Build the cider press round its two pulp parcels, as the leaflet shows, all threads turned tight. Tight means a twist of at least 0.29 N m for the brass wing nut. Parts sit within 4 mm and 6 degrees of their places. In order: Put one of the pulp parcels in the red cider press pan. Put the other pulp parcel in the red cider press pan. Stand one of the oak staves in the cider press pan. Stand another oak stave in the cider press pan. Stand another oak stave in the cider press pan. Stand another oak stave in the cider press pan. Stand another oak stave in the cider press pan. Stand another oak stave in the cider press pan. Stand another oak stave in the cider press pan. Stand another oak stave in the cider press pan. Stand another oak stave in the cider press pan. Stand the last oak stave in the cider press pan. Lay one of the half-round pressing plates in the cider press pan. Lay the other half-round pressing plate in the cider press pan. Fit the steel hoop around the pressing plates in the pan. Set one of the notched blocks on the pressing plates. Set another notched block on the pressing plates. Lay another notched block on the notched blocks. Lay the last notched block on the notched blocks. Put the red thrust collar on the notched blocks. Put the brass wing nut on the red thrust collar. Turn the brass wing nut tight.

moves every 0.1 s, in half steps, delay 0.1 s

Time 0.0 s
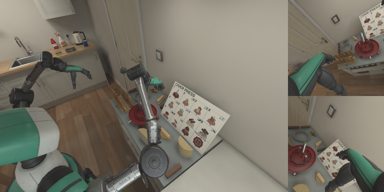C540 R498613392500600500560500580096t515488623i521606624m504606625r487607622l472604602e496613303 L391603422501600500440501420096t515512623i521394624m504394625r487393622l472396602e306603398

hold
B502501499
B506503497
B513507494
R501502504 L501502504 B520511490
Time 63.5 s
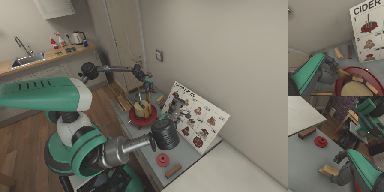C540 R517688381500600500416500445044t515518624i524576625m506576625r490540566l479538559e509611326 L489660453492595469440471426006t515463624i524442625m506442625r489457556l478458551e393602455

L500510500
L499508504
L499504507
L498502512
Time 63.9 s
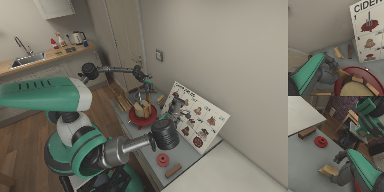C540 R517688381500600500416500445044t515518624i524576625m506576625r490540566l479538559e509611326 L489661454492595469440470426006t515463624i524442625m506442625r489457556l478458551e393602455

L497502510501500498500
L497500503504500498500
L495496493508500497500
L496494486511500496500
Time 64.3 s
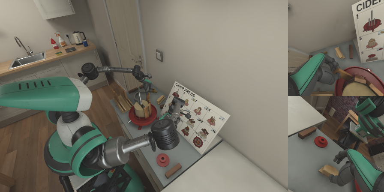C540 R517688381500600500416500445044t515518624i524576625m506576625r490540566l479538559e509611326 L489662455493595470439472426006t515463624i524442625m506442625r489457556l478458551e393603456

L496496486512500495500t501482493m499508496
L496498486512502495500
L495498488511502496500
L493498486511502496500
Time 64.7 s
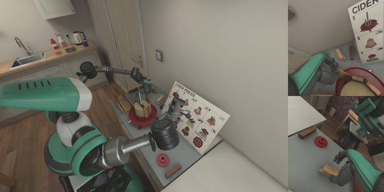C540 R517688381500600500416500445044t515518624i524576625m506576625r490540566l479538559e509611326 L488661452496598478438480424006t514463624i524442625m506442625r489457556l478458551e391600455

L495498488511500496500
L496500486511500496500t502481493m500509496
L496500486511500496500
L496502486511502496500
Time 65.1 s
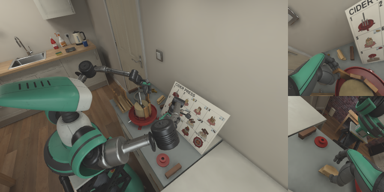C540 R517688381500600500416500445044t515518624i524576625m506576625r490540566l479538559e509611326 L487661450498599486437488423006t514463624i524442625m506442625r489457556l478458551e390598455

L496502486511502496500e499484492
L496502486510500498500
L496502486510500498500
L498504487507500498500
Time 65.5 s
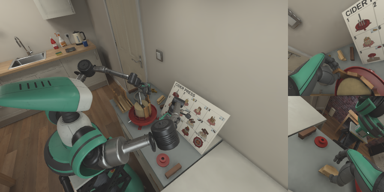C540 R517688381500600500416500445044t515518624i524576625m506576625r490540566l479538559e509612326 L486662448500600492437494423006t514463624i524442625m506442625r489457556l478458551e390596453

L499506489506500500500
L499506492506500500500
L499508492506500500500t503482494
L500510494
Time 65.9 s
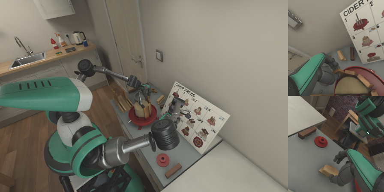C540 R517687381500600500416500445044t515518624i524576625m506576625r490540566l479538559e509612326 L486663446501600497437498423006t514463624i524442625m506442625r489457556l478458551e391595452

L500510497
L500512500
L500512500t502484494i498508497m499508496
Lt502485494
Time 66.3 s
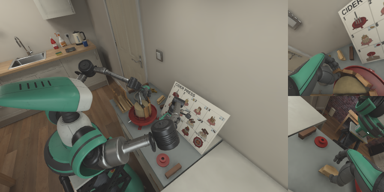C540 R517688381500600500416500445044t515518624i524576625m506576625r490540566l479538559e509612326 L486666445501600498437499422006t515463624i524442625m506442625r489457556l478458551e392595452

Li499507497m499507497
Lt502484494i499508497m500507497
Lt503482493i499509496m500508496
Lt503481493m500509496
L500502500t501489496i499505498m500505498
Lt500499500i500501500m499500500
Lt500501500i500499500m499499500
Lt500502500i500498500m499498500
Lt500502500i500498500m500498500
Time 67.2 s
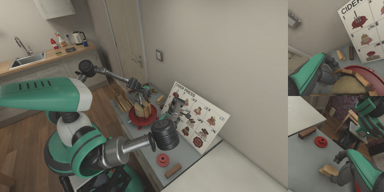C540 R517687381500600500416500445044t515518624i524576625m506576625r490540566l479538559e509612326 L486666445501600498437499422009t514465624i524441625m505441625r489457556l478458551e392596452

Lt500502500i500497500m500497500
L497492503t500504500i500496500m500496500r500500501
L491468511t500506500i500495500m500495500r500501502l500501501
L473452529500504500500t501505500m501496500r500502506l501502506
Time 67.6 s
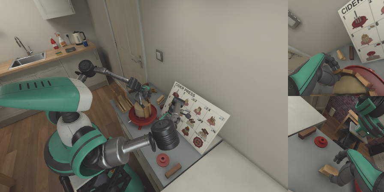C540 R517688381500600500416500445044t515518624i524576625m506576625r490540566l479538559e509612326 L486665446501600498437499422016t514468624i524437625m505437625r490457556l478458551e392596453

L443462557502508501500i500497500r500501504l500502504e425488526
L417490579502512501500r501503505l501502504e399504538
L403512586502520501500t500501500r501502504l501501504e381520541
L399528582500526500500l501500504e374536537
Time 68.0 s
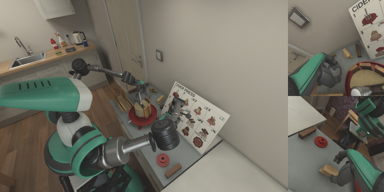C540 R517687381500600500416500445044t515518624i524576625m506576625r490540566l479538559e509611326 L477660455500600499433499425023t515472624i524434625m506434625r490459561l478461555e379594457

L397534578500528500500r500500502e372546527
L397534575502526501500e374550516
L395532571502522501500r499499501l500500501e376566507
L398524570502518501500e386572498
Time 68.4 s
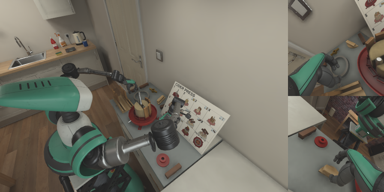C540 R517688381500600500416500445044t515518624i524576625m506576625r490540566l479538559e509612326 L454667472501600499420500440024t515473624i524434625m506434625r490461565l479461559e353603463

L402520566500514500500r500499501e398566487
L422522554500510500500t500495500i500503500m500505500e423542482
L453532531500506500500e459530489
L481532513t500495500i500504500m500505500e484520497
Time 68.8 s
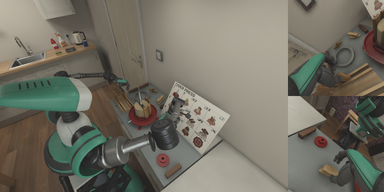C540 R517687381500600500416500445044t515518624i524576625m506576625r490540566l479538559e509612326 L436671484501600500415501448020t515471624i524435625m506436625r490460566l479461560e333615461

L496522502t500495500i500504500m500505500e496516502
Lt500496500m500505500e502508501
L500502500t500496500i500504500
Lt500501500i500504501m500501500
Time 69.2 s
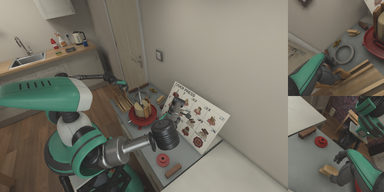C540 R517688381500600500416500445044t515518624i524576625m506576625r490540566l479538559e509612326 L435675484501600500414501448010t515466625i524439625m506442626r490460566l479461560e331618460

hold
Lt500495499i499500500m500503499
Lt501485496i499503498m499507497r500500498l500500498
Lt502478492i498506496m499510495r500500497l501500497
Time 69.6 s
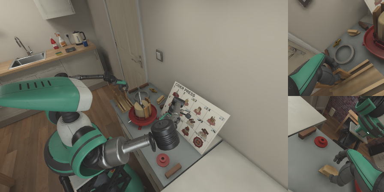C540 R517687381500600500416500445044t515518624i524576625m506576625r490540566l479538559e509612326 L435675484501600500415501448009t515466625i524442626m507443626r490460566l479461560e331618460

Lt502479492i498509496m499511495
L500494500r500500497l501499497
L500470500i499510497m499512495r500500497
L505444497500496500500t502480492l500500498
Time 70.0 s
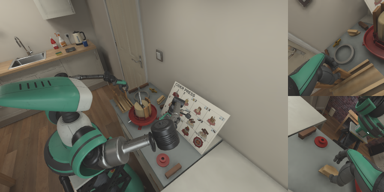C540 R517688381500600500416500445044t515518624i524576625m506576625r490540566l479538559e509612326 L435675484501600500414501448006t515463624i523441625m506443625r490460562l479460556e331618460

L530438481495480503500r500500497l500500498
L558446463489462507500
L580460450484448507500t502481493i498509497m500511495r500499497l500499498
L585468446481440507500t501482493i498508497m500510495l500499498e617436511
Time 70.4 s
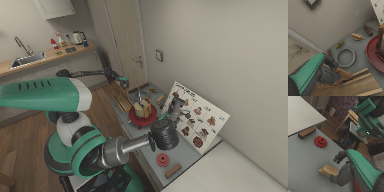C540 R517687381500600500416500445044t515518624i524576625m506576625r490540566l479538559e509612326 L442664480499600495424495435006t515463624i524442625m505443626r491460559l479460554e337613462

L584472445479436506500t501483494e623440500
L582470447480434504500r499499499l500499498e623446489
L584472445480434502500t501484494i499507497m500509495r499499499
L584472445480436499500
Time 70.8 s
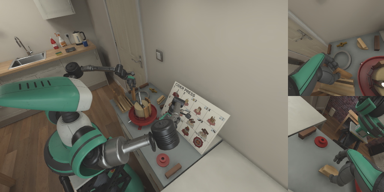C540 R517688381500600500416500445044t515518624i524576625m506576625r490540566l479538559e509612326 L457659471499598481455483413006t515463624i523442625m505443626r490459557l479459552e361601463

R500498500 L571482450481446497500m500509496r500499499
L554492459486458498500t501482493i499508497r500498499
L532512472491476498500t501480492i499509497m500510495
L516524482m500511495e521502494
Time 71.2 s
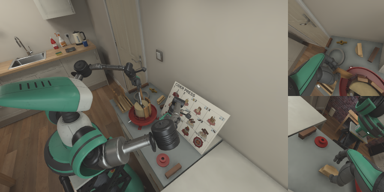C540 R517688381500600500416500445044t515518624i524576625m506576625r490540566l479538559e509612326 L472655460509595470492471405006t515463624i523442625m506443626r490457556l478458551e380598459

L504522493
L500508497t501481493
hold
Lt500482493i499508497
hold
